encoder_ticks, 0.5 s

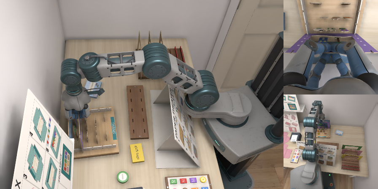R joints 22 -5 43 63 -1 75 -48, 680 -211 965, 0 0 -100, 86 51 0, 3, tips 0 -11 156, 11 0 156, 0 12 156, -12 0 156. Torso joints 589. Base. Camera 776 471 2017, -29 -52 -80, -91 40 7
2302,1995,2534,2762,2041,2897,1501,3,0,-11,156,11,0,156,0,12,156,-12,0,156,589,0,0,2048

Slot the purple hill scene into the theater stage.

2304,1999,2540,2768,2022,2884,1513,0,0,2,149,-10,-2,143,1,-7,145,7,-2,144,589,0,0,2048
